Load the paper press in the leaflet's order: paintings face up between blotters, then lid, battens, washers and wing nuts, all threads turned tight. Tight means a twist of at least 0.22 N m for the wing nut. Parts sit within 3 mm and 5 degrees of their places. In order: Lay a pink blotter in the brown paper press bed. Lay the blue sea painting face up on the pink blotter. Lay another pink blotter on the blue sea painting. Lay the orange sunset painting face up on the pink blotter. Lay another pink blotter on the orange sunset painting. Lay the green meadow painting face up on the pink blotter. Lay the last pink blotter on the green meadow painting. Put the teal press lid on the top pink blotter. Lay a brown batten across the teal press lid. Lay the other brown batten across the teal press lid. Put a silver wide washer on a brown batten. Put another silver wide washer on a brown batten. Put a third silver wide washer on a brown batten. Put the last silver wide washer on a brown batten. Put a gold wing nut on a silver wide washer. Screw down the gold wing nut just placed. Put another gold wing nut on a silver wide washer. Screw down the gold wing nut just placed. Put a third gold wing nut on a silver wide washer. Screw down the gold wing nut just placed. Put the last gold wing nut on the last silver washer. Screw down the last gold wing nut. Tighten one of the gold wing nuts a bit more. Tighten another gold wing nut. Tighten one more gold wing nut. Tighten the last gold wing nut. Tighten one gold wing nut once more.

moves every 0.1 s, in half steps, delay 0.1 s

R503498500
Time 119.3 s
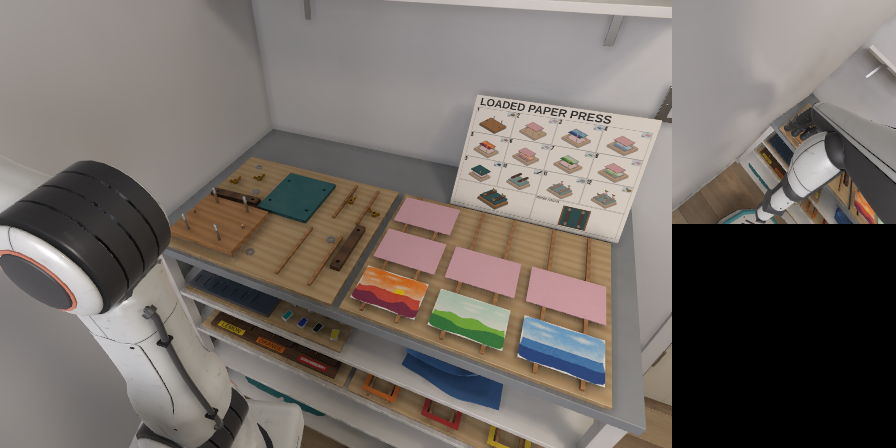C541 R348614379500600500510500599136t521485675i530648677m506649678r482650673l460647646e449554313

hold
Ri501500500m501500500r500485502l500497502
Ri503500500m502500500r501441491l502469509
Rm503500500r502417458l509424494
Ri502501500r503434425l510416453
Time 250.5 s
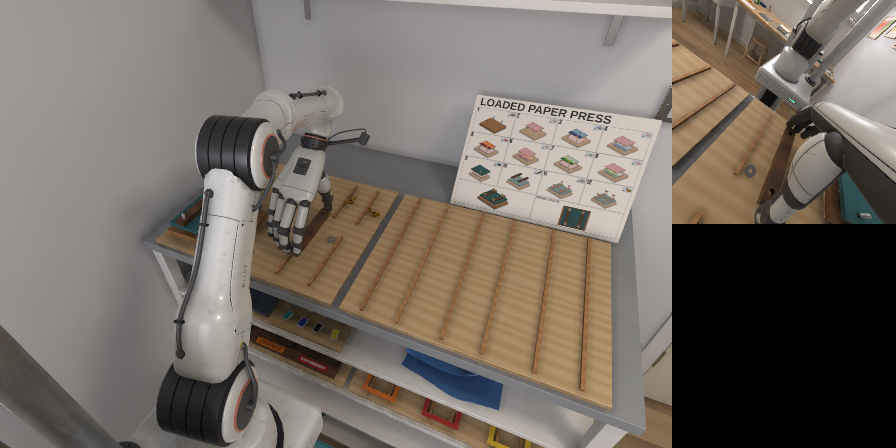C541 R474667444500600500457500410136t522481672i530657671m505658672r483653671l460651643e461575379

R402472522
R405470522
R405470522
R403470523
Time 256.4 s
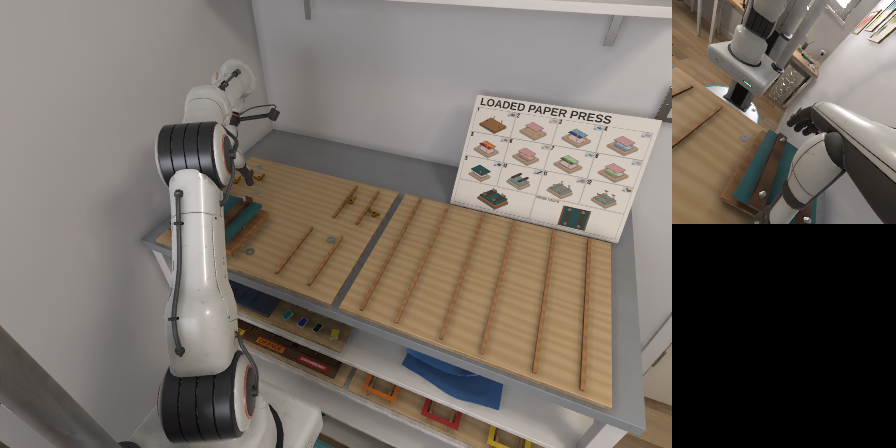C541 R424656457497600500458499409136t522473669i530660670m506661671r482662666l461655640e443580387

hold
hold
Rt499500500m500498500
Rt499502501i497497502m500477502r500488503l499501499
Rt499507504i494493504m500435488r500443499l501473511
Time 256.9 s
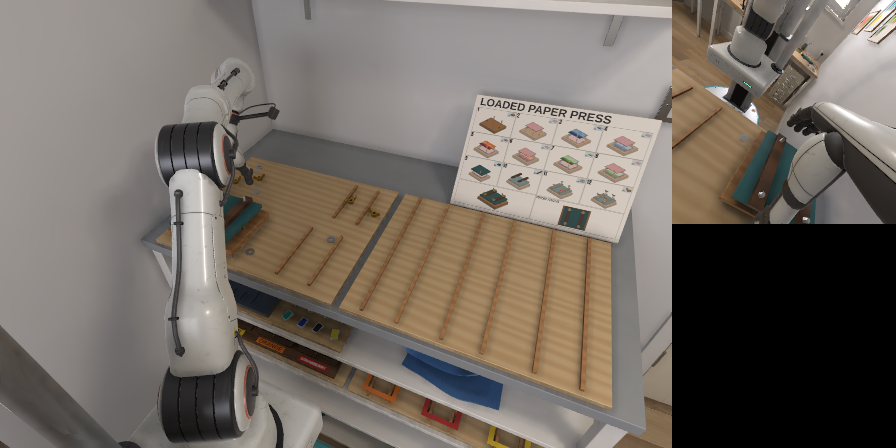C541 R423655457498600499457498410136t522473669i530660670m506659671r482661666l461655641e443580387

Rt500509506i493488506m502412451r501409469l506425502
Rt500511505i495491504m503437440r503419434l509407463
Rt501507503m503473453r506461441l507441437
Rt500503501m501494480l505481451
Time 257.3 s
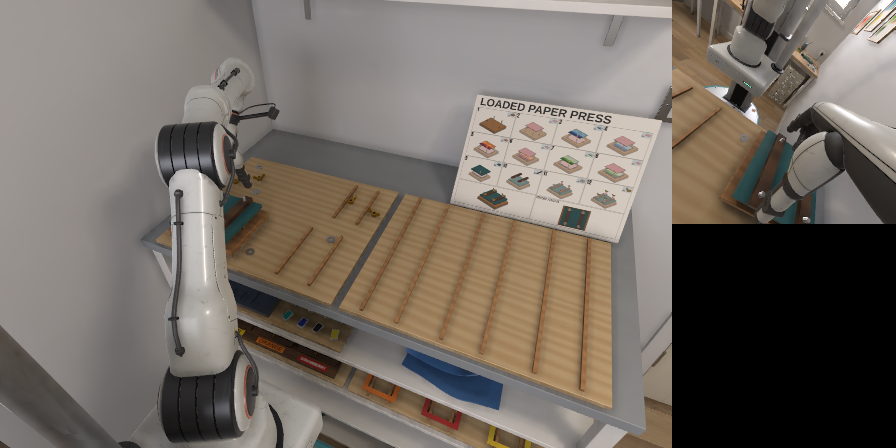C541 R423655457498600499457498410102t521483675i522649676m508565617r486559617l468560622e443580387

Rl501499479
Rr500500492l501500492
Rt500499500r500500497l501500497
Rr500500497l501501498
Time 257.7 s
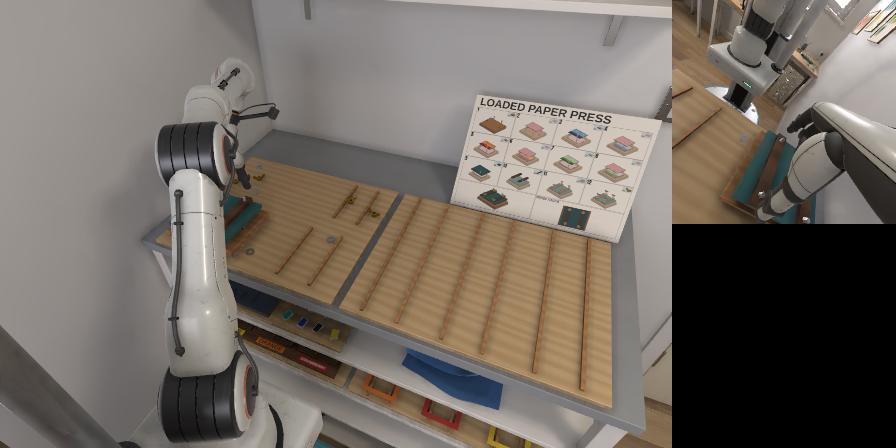C541 R423655457498600499457498410099t521485675i522648676m509562606r486557597l470555586e443580387

Rr500500497
Rr500500497
R500496497t500507502i500488502
R502490499t500512502i500482502
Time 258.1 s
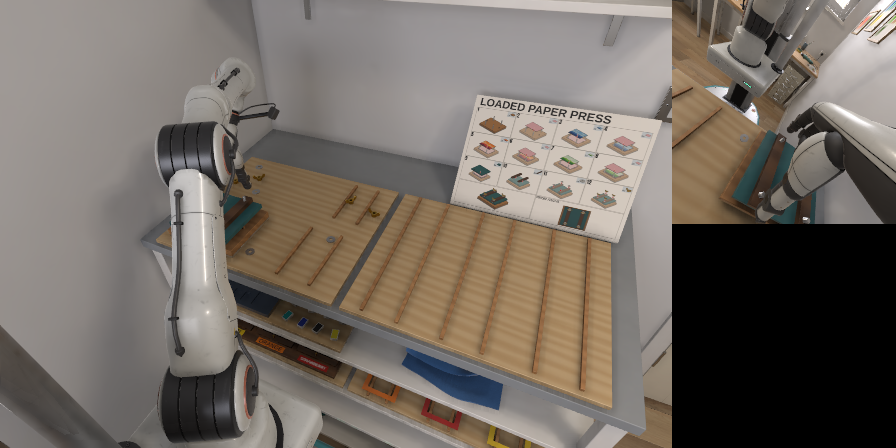C541 R423655457498600499457498410099t521484675i522647676m509562606r486557595l470556585e443580387

R503486497t500514501i500484501
R507484496i500488500
R514488495i500488500
R524496495i500488500
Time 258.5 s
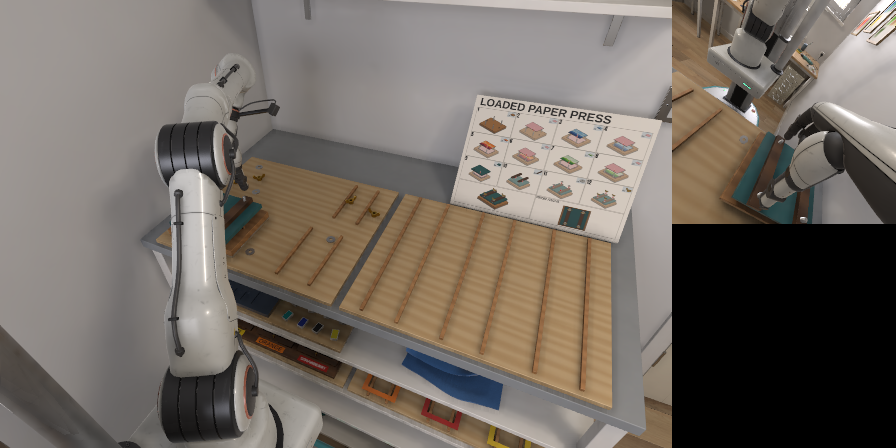C541 R424653457498600500458499409071t522501679i522625678m509562606r486557595l470556585e443580386

R529504493t500502498i500488497
R532506494t500509500i500488489
R536508493t500511500i501488481
R539512493t500511500i502489483
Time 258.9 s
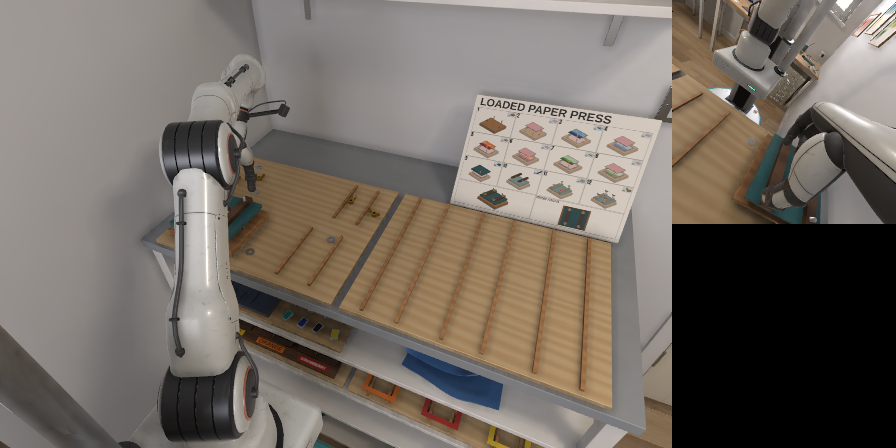C541 R431654456497600499457498410056t521507677i522607670m509562606r486557595l470556585e446579386

R539514493499500498500t500510500i502490491
R539512493t500510497i501491498
R540514494t500511491i500496500
R539514493t501512482i500497500
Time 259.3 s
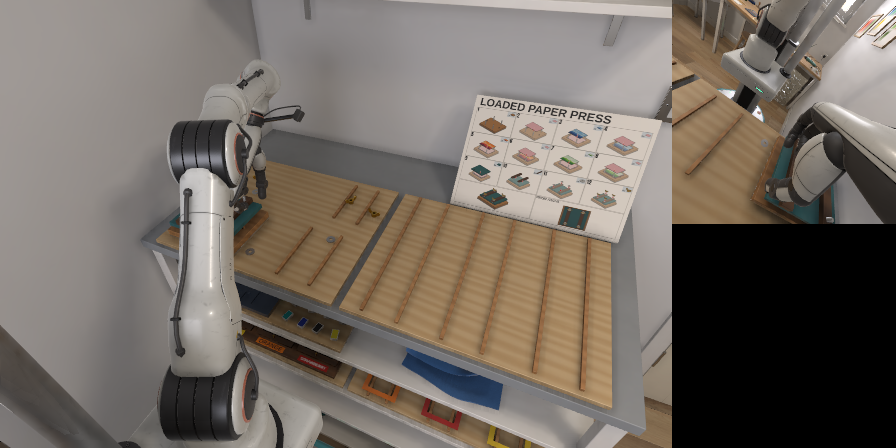C541 R439657455498600499457498410036t522521675i524594657m509562605r486557595l470556585e449579385

R539514493t501512482
R539514493t501509488
R539514493t501508495
R539514493t499496504i500498499
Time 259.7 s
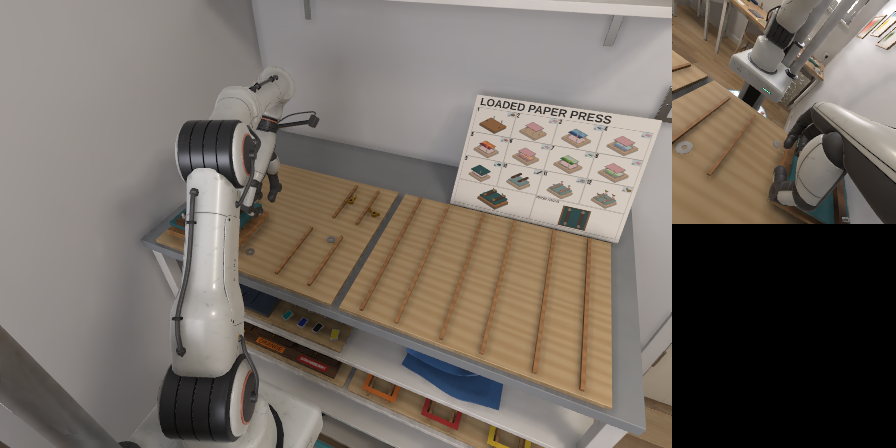C541 R448661454498600499457498410020t523536655i524593657m509562605r486557595l470556585e452579385

R539514493t500497503i501496498m500500498r500501497l500500498
R540516494t501499499i500500499m500500501r500500499l500499500
R539514493t502507496i500501500m500500501
R539514493r500500501l500500501
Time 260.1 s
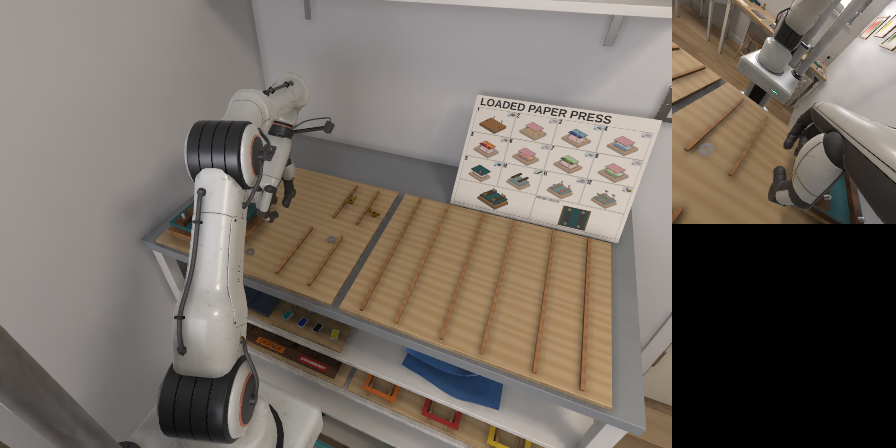C541 R456664453498600499457498410020t524535656i525592656m509561605r486557593l470555584e455579385

R539514493
R539516493
R539514493499500498500
R537514494
